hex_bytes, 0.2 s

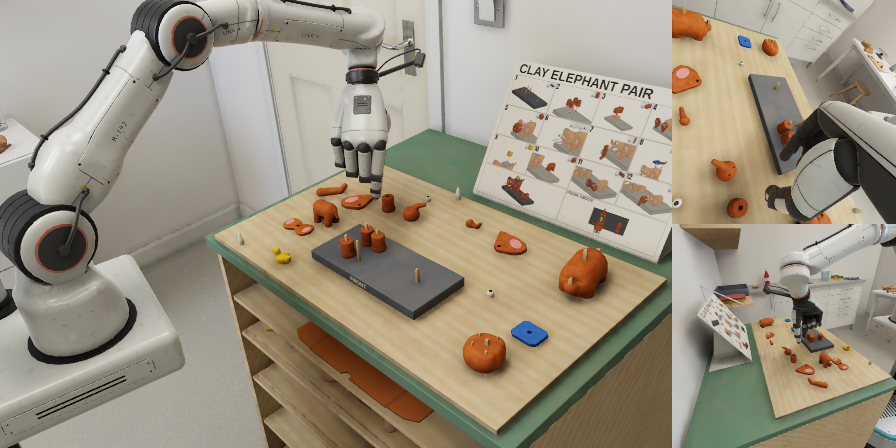R 15 613 1165, -1 99 12, -12 11 -99, 25, tips 21 34 177, 21 99 178, 9 61 104, -14 57 94, -31 55 85. Base. Camera 730, -6 52 85, 99 11 0

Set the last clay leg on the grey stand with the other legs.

7FC6798E387980B749D11800800800800800800800800800800800800800800800800800800
